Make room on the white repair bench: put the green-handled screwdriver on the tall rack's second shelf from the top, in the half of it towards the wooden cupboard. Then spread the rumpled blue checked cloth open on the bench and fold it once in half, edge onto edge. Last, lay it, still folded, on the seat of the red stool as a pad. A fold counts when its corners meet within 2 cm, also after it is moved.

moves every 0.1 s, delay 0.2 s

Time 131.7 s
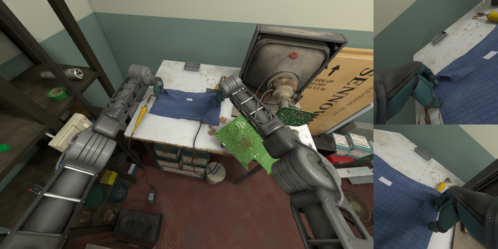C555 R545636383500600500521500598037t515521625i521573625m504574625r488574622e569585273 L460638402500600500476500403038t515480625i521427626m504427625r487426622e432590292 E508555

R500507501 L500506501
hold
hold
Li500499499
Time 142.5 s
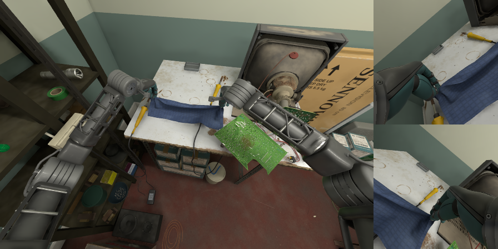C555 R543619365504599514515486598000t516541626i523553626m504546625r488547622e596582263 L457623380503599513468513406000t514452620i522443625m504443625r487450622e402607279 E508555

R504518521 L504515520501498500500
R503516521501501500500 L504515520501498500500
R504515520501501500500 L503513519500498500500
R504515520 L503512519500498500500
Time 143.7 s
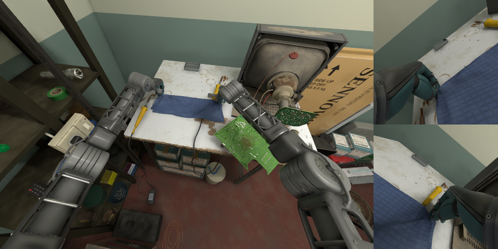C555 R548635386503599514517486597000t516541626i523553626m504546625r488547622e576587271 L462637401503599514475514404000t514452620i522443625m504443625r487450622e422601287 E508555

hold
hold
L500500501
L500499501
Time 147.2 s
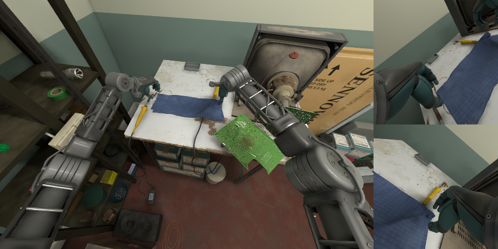C555 R546624380501600500518500598037t515521624i521573625m504572625r488573622e576580272 L456626390513597521446524419036t515479624i521428625m504427625r487427621e406606280 E508555

hold
L500506499500497505500t500506500i500493500m500494500r500494500
L501512498500495510500t500507500m500493500r500493500
L502516497500494512500
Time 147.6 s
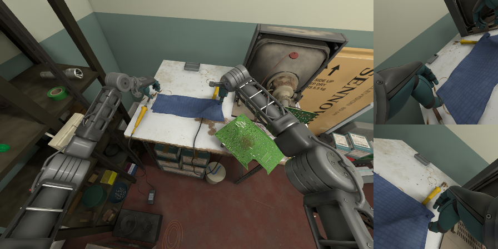C555 R546624380501600500518500598037t515521624i521573625m504572625r488573622e576580272 L456627390508597521447522418042t515481624i521424625m504425625r487424621e406606280 E508555

L502516497500494512500
L502516497500494513500
L501515498500494512500
L501509499500496508500
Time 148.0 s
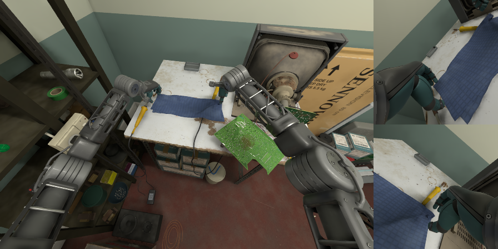C555 R546624380501600500518500598037t515521624i521573625m504572625r488573622e576580272 L456633389492597521451514414050t515486624i521421625m504421625r487420621e407607280 E508555

hold
L500500500
hold
hold
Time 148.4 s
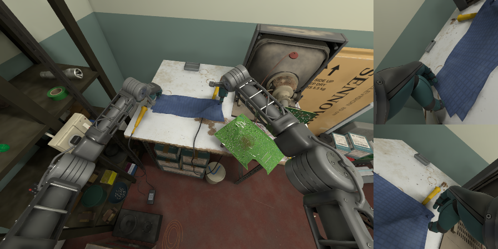C555 R546624380501600500518500598037t515521624i521573625m504572625r488573622e576580272 L456636389484597521453511413050t515486624i521421625m504420625r487420621e408607281 E508555

hold
hold
hold
L500501499
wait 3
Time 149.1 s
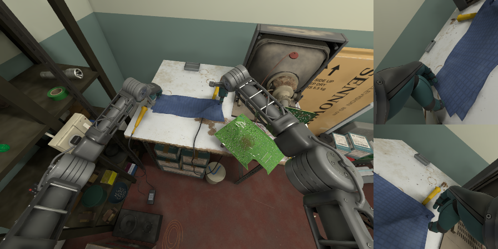C555 R546624380501600500518500598037t515521624i521573625m504572625r488573622e576580272 L456636389484597521453511413050t515486624i521421625m504420625r487420621e408608281 E508555

L500503499501500499500
L499506498503501497500
R500500499 L498508496504501497500e488506492
L498507496504501497500
L499504498
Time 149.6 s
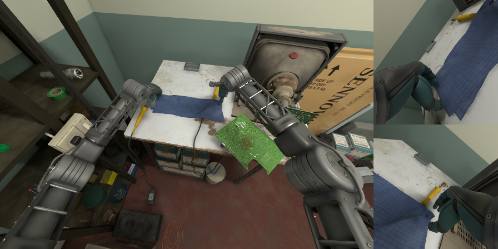C555 R546624380501600500518500598037t515521624i521573625m504572625r488573622e576580272 L456637388487596523452514413050t515486624i521421625m504420625r487420621e406609279 E508555

L500502499
L500502496
L500502492
L500502490
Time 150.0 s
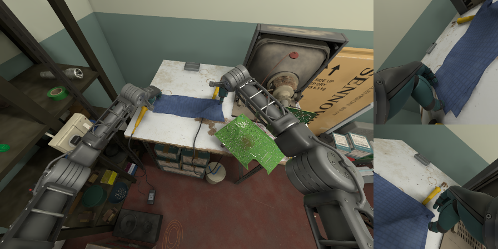C555 R546623380501600500518500598037t515521624i521573625m504572625r488573622e576580272 L456638387489596526452518414050t515486624i521421625m504420625r487420621e404610277 E508555

L500502490
L502502491
L503502491t501503501
L503502494
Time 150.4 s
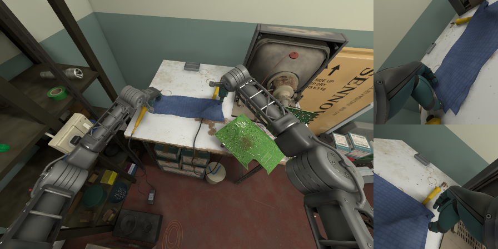C555 R546623380501600500518500598037t515521624i521573625m504572625r488573622e576580272 L456638383489596526452518414048t514484624i521421625m504420625r487420621e401612275 E508555

hold
Lt502503500
Lt503504500
hold
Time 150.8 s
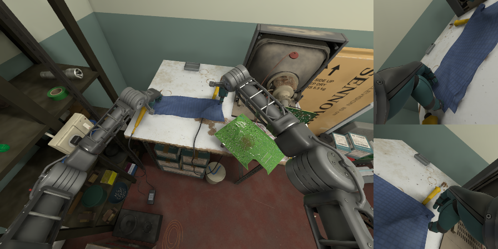C555 R546623380501600500518500598037t515521624i521573625m504572625r488573622e576580272 L456638382489596526452518414049t514485624i521421625m504420625r487420621e401612275 E508555

hold
R498507491 L500495499
R496514482 L500488499t503503500
R495518476 L500482499t501501500
R495516479 L500482499500499499500t499494500i500505500m500505500r500505500
R497514487 L500486500497495497500t498489500
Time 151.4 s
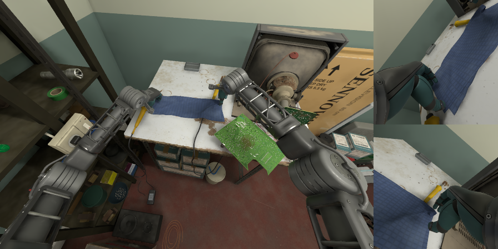C555 R545627376501600500518500598036t515521624i521573625m504572625r488573622e582583269 L456635382489596526452517414052t517488624i521421625m504420625r487420621e401611276 E508555

R499511496 L501492500494491496500i500505500m500505500r500505500
R500509500 L502496500492489495500t499496500i500504500m500505500r500505500
R500509500 L502496499491489494500i500501500m500501500
R500509500 L501497499491488494500t501489497i500506499m500503499
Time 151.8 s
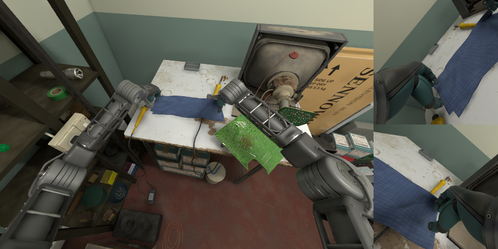C555 R544632371501600500518500598036t515521624i521573625m504572625r488573622e585586268 L457631381491598520460514409037t515479625i521426625m504426625r487425621e403609278 E508555

R499509500 L501497499492488495500t500498500i500502500m500502500
R499509500e499499501 L502497499492488495500t501487497i500507499m500505499r500501500
R500509500 L501496499492489495500t500503501i500498501m500499501
L501498499495493497500t500504501i500499501m500500501
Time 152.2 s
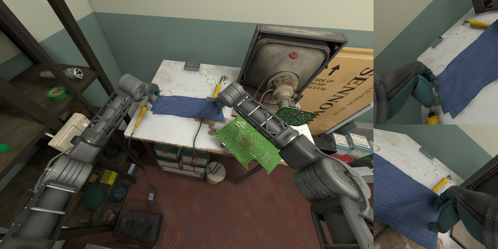C555 R544636371501600500518500598036t515521624i521573625m504572625r488573622e585587268 L457629380496600507477506403028t515473624i521430625m504429625r487429621e408608281 E508555

R501502500 Lm500499501
R504501498
R507501496
R510501495
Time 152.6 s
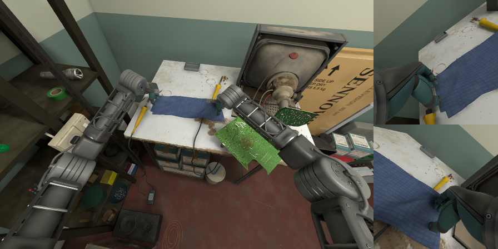C555 R544638371501600500518500598036t515521624i521572625m504572625r488573622e585588267 L458629380500600500485500401031t515476624i521430626m504430626r487429621e409607281 E508555

R511501495
R510501495m500501501
R509501496i500500501
R506501497
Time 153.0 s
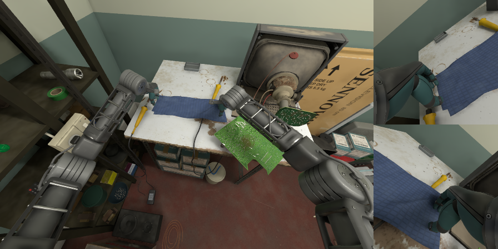C555 R547638370501600500518500598036t515521624i521572625m504572625r488573622e589588266 L458629380500600500485500401031t515476625i521430626m504430626r487429621e409607281 E508555

R503500499
R501492500
R500482501i500499499
R500476508i500500499
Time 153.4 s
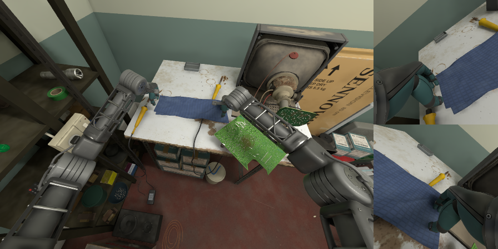C555 R550637369501600500518500598036t515521624i521573626m504572626r488573622e590588265 L458629380500600500485500401031t515476625i521430626m504430626r487429621e409607281 E508555

R500476515
R500479522m500500499
R499483524
R500490516
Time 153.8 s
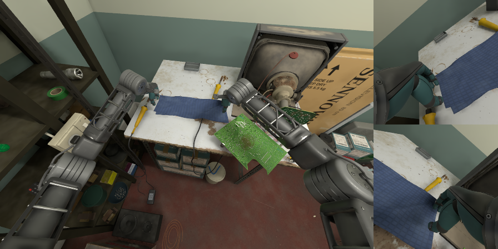C555 R550628373501600500518500598036t515521624i521572625m504573626r488573622e586583268 L458629380500600500485500401031t515476625i521430626m504430626r487429621e409607281 E508555

R500496506
hold
hold
L499508501501500499500t500499500i500501500m500501500r500501500
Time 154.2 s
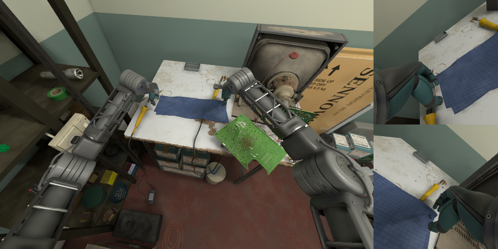C555 R550625378501600500518500598037t515521624i521572625m504573625r488573622e581581270 L458629380500600500485500401031t515476625i521430626m504430626r487429621e409607281 E508555

L498515503503500499500
L497519502503500500500
L499517501503500500500
L499514501
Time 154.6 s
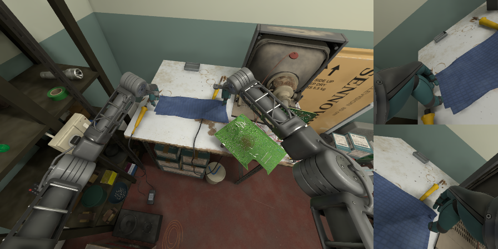C555 R550625378501600500518500598037t515521624i521572625m504573625r488573622e581581270 L457632381501600503485503401030t515476625i521431626m504430626r487430621e408609280 E508555

L500511501
L499509501
L500509500
hold
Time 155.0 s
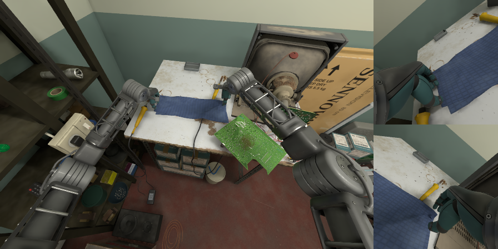C555 R550625378501600500518500598037t515521624i521572625m504573625r488573622e581581270 L457638381501600505485505401030t515475625i521431626m504430626r487430621e408611278 E508555

hold
L500502500
hold
R500500500
hold
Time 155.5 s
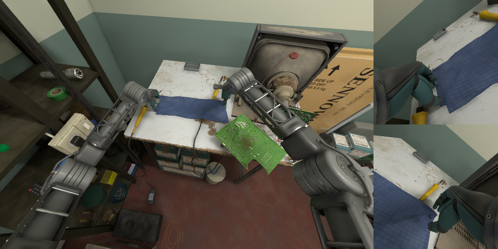C555 R550625378501600500518500598037t515521624i521572625m504573625r488573622e581581270 L457639381501600505485505401030t515475624i521431626m504431626r487430621e408612278 E508555

Lt500495500i500507500m500506500r500505500
hold
Lt500495500i500507500m500506500r500505500
Lt500495500i500507500m500506500r500505500
Lt500496500i500507500m500506500r500505500
Lt500496500i500508499m500506499r500505500
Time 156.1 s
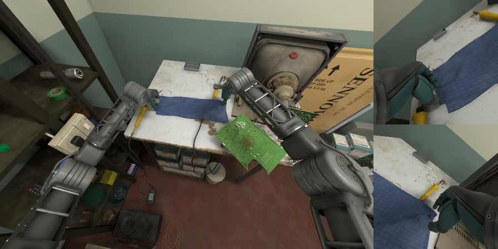C555 R550625378501600500518500598037t515521624i521572625m504573625r488573622e581581270 L457640381501600505485505401018t515471624i521438626m504437626r487435621e408612278 E508555

Lt500495500i500508499m500506499r500505500
Lt500495500i500507499m500506500r500505500
Lt500495500i500506500r500505500
Lt500495500i500505499m500505500r500505500
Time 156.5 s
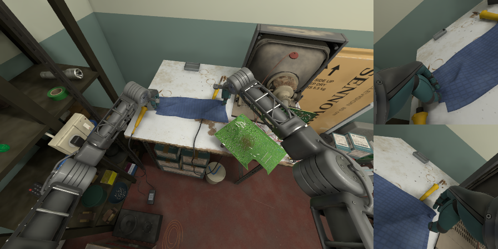C555 R550625378501600500518500598037t515521624i521572625m504573625r488573622e581581270 L457640381501600505485505401005t515466625i521447626m504444625r487442622e408612278 E508555

Lt500494500i500505499m500506500r500505500
Lr500505500
Lt501488496i499508497m500503498r500506500
Lt503470487i498518492m501507496
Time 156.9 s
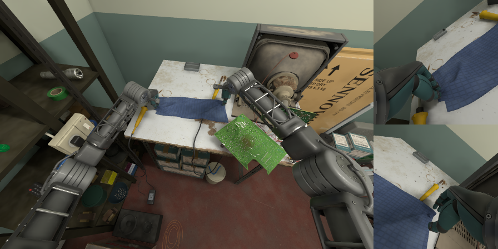C555 R550625378501600500518500598037t515521624i521572625m504573625r488573622e581581270 L457639381501600505485505401000t515463626i521450626m504451626r487448622e408612278 E508555

Lt506457475i496527485m501511493
Lt507455472i496530484
L500500499
L501496499
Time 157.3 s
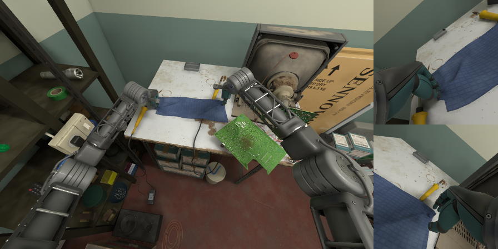C555 R550625378501600500518500598037t515521624i521572625m504573625r488573622e581581270 L457640381501600505485505401000t515460625i521449626m505456623r487453622e408612278 E508555

L501491498m500508495
L502486499
L501486499
L501491499t507457473
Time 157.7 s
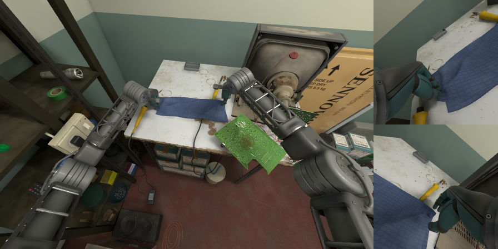C555 R550625378501600500518500598037t515521624i521572625m504573625r488573622e581581270 L457637381501600505485505401000t515459624i522450626m505457622r487453622e408611279 E508555

hold
L500500500
Lt507457473
hold
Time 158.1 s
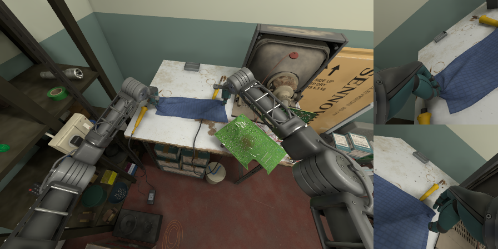C555 R550625378501600500518500598037t515521624i521572625m504573625r488573622e581581270 L458634380501600505485505401000t514458624i522450626m504457622r487453622e408611279 E508555

hold
L501502499
L503503498
L504504497
L503504497t507458474i495528484m501507496
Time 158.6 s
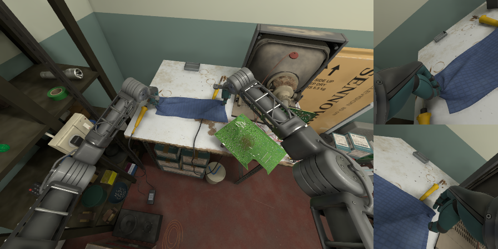C555 R550625378501600500518500598037t515521624i521572625m504573625r488573622e581581270 L458635380500600505485505401000t514458624i522450626m504457622r487453622e408611279 E508555

L502503497t505471485i497517492m500500499r500494501
L500501498t501498497i499498498m499483503r500489500
L499500498t500519501i499483500m499475503r499480501
L499500498t501523501i499480499r500486500
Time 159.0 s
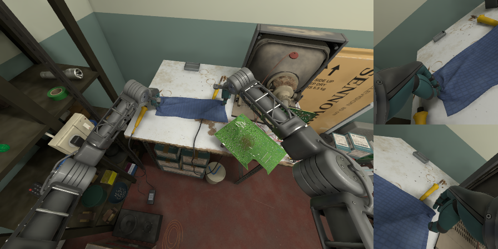C555 R550625378501600500518500598037t515521624i521572625m504573625r488573622e581581270 L459636379501600505485505401000t514457623i522448626m504453623r487448622e408612278 E508555

L500500497t502522501i499480499m501485501r501491499
L500500497t500508500i499492500m501494500r501493499
L499500497i500499500
L499500498t500498501i500503501
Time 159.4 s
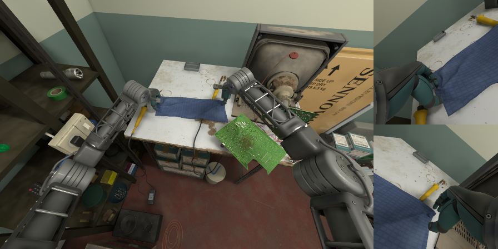C555 R550625378501600500518500598037t515521624i521572625m504573625r488573622e581581270 L459636378501600505485505401035t515479624i521427625m504430625r488433621e407612278 E508555

Lt500498500r500499500
hold
hold
L500499500
L500492499
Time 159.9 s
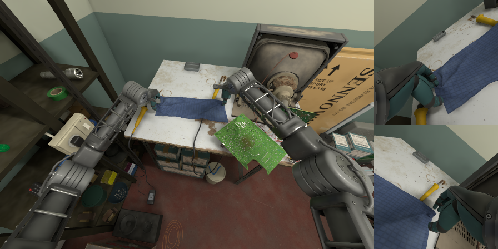C555 R550625378501600500518500598037t515521624i521572625m504573625r488573622e581581270 L459636377501600505485505401032t515476624i521430626m504429625r487429621e407612277 E508555

L500483499
L500478499
L500480499
L500487499
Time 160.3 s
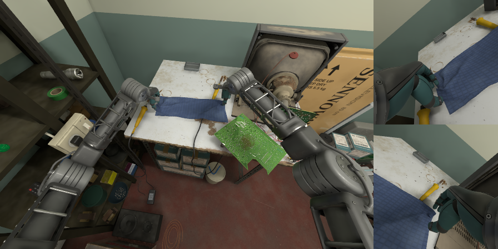C555 R550625378501600500518500598037t515521624i521572625m504573625r488573622e581581270 L459631377501600505485505401032t515476624i521430626m504429625r487429621e407611278 E508555

hold
hold
hold
L499507509500503500500
L498513517499507500500
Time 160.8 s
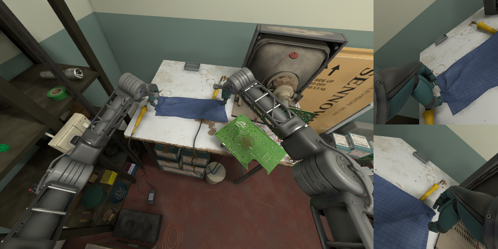C555 R550625378501600500518500598037t515521624i521572625m504573625r488573622e581581270 L459627377501600505485505401032t515476624i521430626m504429625r487429621e407610279 E508555

L498515518499507500500
L499513514499505500500
L499513507
L500512503500501500500
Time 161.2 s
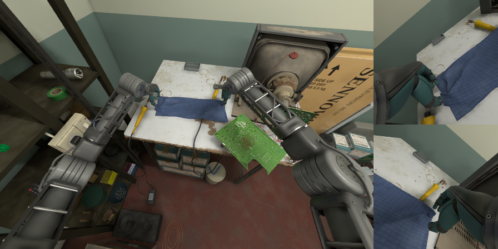C555 R550625378501600500518500598037t515521624i521572625m504573625r488573622e581581270 L458632382501600504478504403032t515476624i521430626m504429625r487429621e410608281 E508555

L500511500
L500510500
L500510500
L500509500
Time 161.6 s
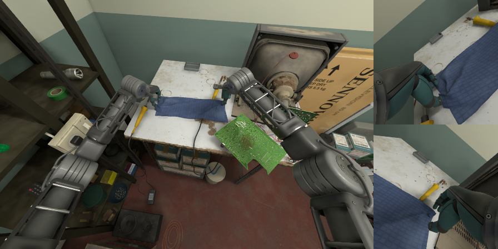C555 R550625378501600500518500598037t515521624i521572625m504573625r488573622e581581270 L458637384501600503476503403032t515476624i521430626m504429625r487429621e410609280 E508555

L500506500
Lt500503501i500497500m500498500r500497500
L499501499500499500500
L499501497500498500500t500506501i500495500m500495500r500495500
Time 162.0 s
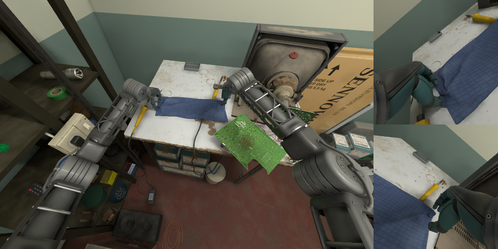C555 R550625378501600500518500598037t515521624i521572625m504573625r488573622e581581270 L458639384501600503476503403032t515477624i521430626m504429625r487429621e411610280 E508555

L499502496499497500500t500506500r500497500e496499499
L500502495499497500500t500508500i500497500m500496500r500497500
L500502496499497500500t500509500i500497500m500497500r500497500
L501502496499497500500t500509500i500496500m500496500r500496500
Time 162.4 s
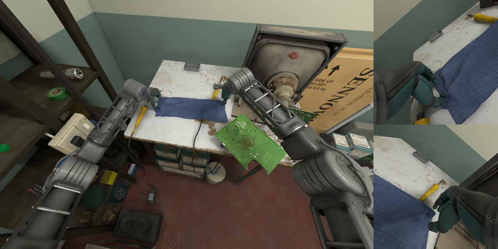C555 R550625378501600500518500598037t515521624i521572625m504573625r488573622e581581270 L458639383501600503479503402041t515481625i521425626m504424625r487424621e409610280 E508555

L501501496499497501500t501509499i500496500m500496500r500496500
L501501495499497501500t501508499i500495500m500495500r500495500
L501501496500497500500t501507499i500496500m500496500r500496500
L501501496500497500500t500507500i500494500m500495500r500494500
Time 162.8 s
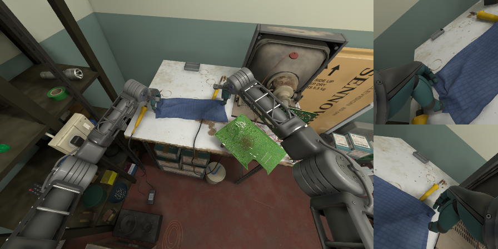C555 R550625378501600500518500598037t515521624i521572625m504573625r488573622e581581270 L458640381500600502483501401055t515490624i521420626m504420626r487420621e409610279 E508555

L500500497499497500500t500506500m500496500
L501500496499497500500t500507500i500492499m500495500r500495500
L501500496499497500500m500496500
L501500496499497500500t500499500
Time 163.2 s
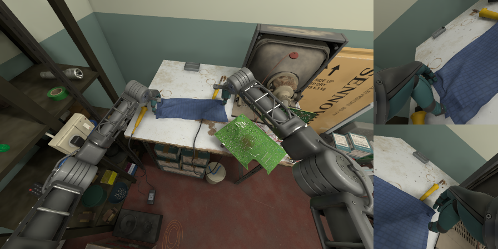C555 R550625378501600500518500598037t515521624i521572625m504573625r488573622e581581270 L458640380500600501488501401068t515498624i521415626m504414625r487414622e409611279 E508555

Lt500495501i500501500r500499500
Lt500492501i500505501m500502500r500506500
Lt500485501i500510501m500505500
Lt501483500i500511500m500506499
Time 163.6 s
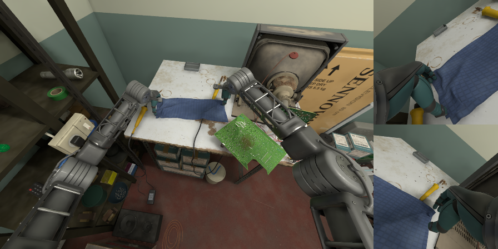C555 R550625378501600500518500598037t515521624i521572625m504573625r488573622e581581270 L458640379500600500491500400070t515496624i521411625m504411625r487412622e409611279 E508555

Lt500489499i500507499m500505499r500503500
Lt500494499i500506499m500506499r500507500
Li500505500m500507500r500509500
Lt499500500r500508500
